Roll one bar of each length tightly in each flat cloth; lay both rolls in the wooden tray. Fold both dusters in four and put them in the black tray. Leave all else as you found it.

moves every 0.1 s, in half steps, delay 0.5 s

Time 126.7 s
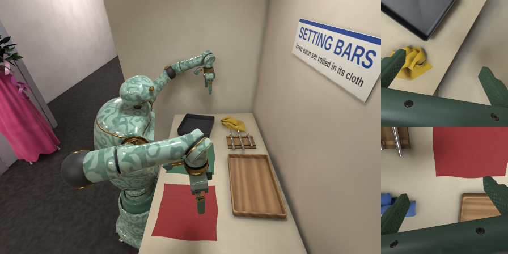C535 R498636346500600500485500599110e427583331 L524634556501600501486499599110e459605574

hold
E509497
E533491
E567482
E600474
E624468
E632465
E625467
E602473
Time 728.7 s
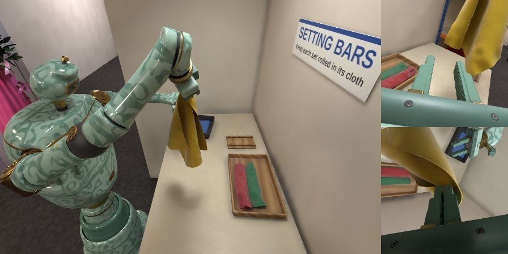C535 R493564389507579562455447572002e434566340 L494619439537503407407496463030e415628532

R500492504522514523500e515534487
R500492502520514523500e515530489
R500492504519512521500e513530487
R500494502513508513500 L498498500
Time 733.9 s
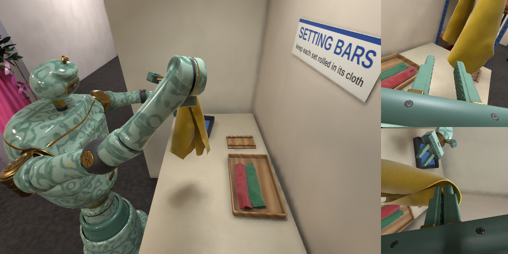C535 R494560391498553585498415553002e440577336 L494619439537503407407496463030e415628532

hold
R498500498493494490500
R498504496487490481500
R496504498482488475500
R496504496482488473500
R498504494482486473500
R500504494482486475500
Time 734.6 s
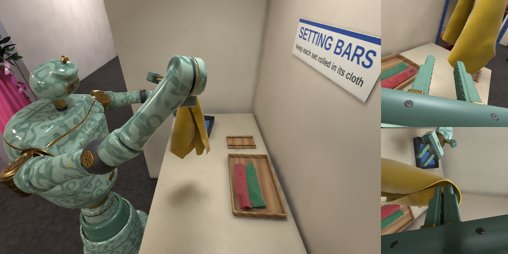C535 R494560391498553585498415553002e440577336 L494619439537503407407496463030e415628532

R498502496480486475500
R498502496480488473500
R498502496482488473500
R500504494482486475500
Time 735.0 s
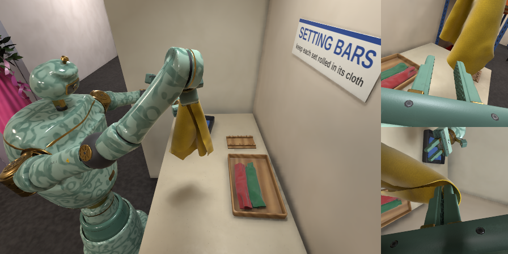C535 R493561391500562578480424561002e439574339 L494619439537503407407496463030e415628532

R500504494482486475500
R500502496482486473500
R500502496482486473500
R500500496482486475500
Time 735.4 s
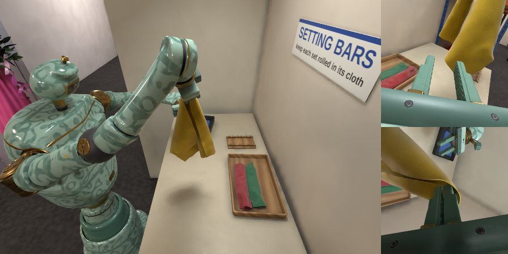C535 R493562390507573568457440568002e438572340 L494619439537503407407496463030e415628532

R500502496482486475500
R500502496482486473500
R502500496482488473500
R502498496482488475500
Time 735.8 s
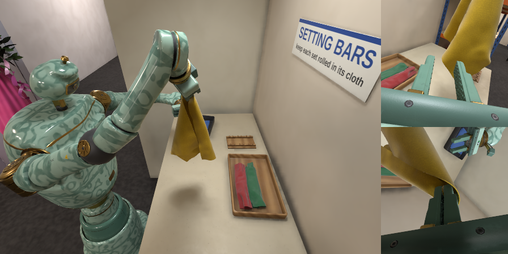C535 R494563389514578561443456569002e438572340 L494619439537503407407496463030e415628532

R502500496482486475500
R502500496482486473500e503510490
R502500496480486473500
R502498496480486475500e497500484
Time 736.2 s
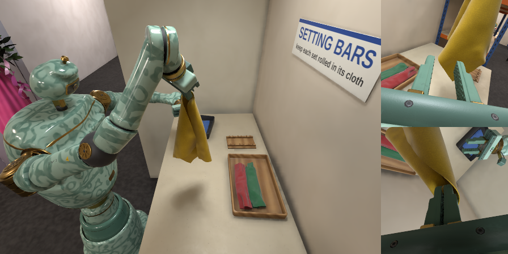C535 R494564388523582553429477567002e439574339 L494619439537503407407496463030e415628532

R502496498478488477500
R502496498478488477500
R504498498476488477500
R506496498476488477500
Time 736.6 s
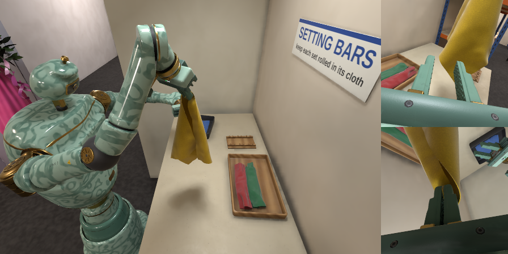C535 R495564387534583545421500561002e439576338 L494619439537503407407496463030e415628532

R506494498477490479500e498498498
R504494500476490477500
R504492500476488477500
R506494500478488477500
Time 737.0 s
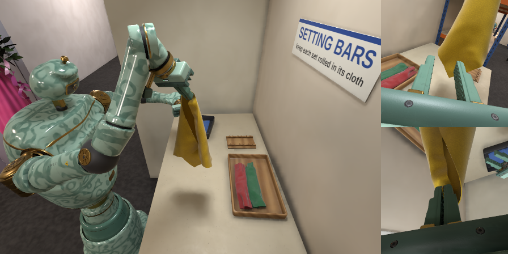C535 R496563386546581535417526550002e439577336 L494619439537503407407496463030e415628532

R508494499478488477500
R506494500476488477500
R506494502476490477500
R506494502477492479500
